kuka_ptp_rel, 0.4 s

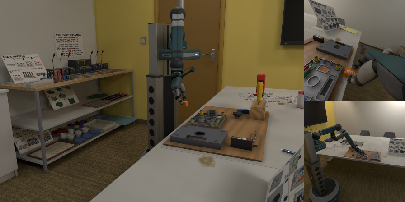R joints 48 64 86 -15 37, 541 -486 114, 41 8 -91, 23 -97 2, 10, tips 15 29 124, 15 64 125, 6 45 63. Torso joints 737. Base. Camera 1392 -1468 416, -72 65 -22, 67 74 -1

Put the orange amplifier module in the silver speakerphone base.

PTP_REL {A1 -5.11, A2 9.98, A3 -17.45, A4 7.41, A5 -0.28}
GRIP(0.0)
SET_thumb({thumb_x 0.0, thumb_y -1.6, thumb_z 0.7})
SET_index({index_x 0.9, index_y -0.9, index_z -1.0})
